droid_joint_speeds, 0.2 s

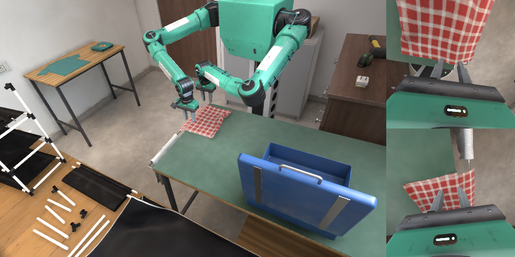R joints 81 25 -106 98 -101 71 -116, 546 -64 819, 0 0 -100, 21 -98 0, 36. L joints 65 3 -98 107 64 -90 119, 349 -109 816, 0 2 -100, 22 -98 -2, 36. Torso joints 651. Base. Camera 1196 707 1610, -50 -58 -65, -69 72 -11

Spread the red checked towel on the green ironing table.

[0.01, 0.26, -0.02, 0.05, 0.00, -0.04, -0.21, 0.67, -0.02, -0.28, 0.05, -0.35, 0.03, -0.01, -0.09, 0.67, 0.000, 0.000, 0.000, 0.00]
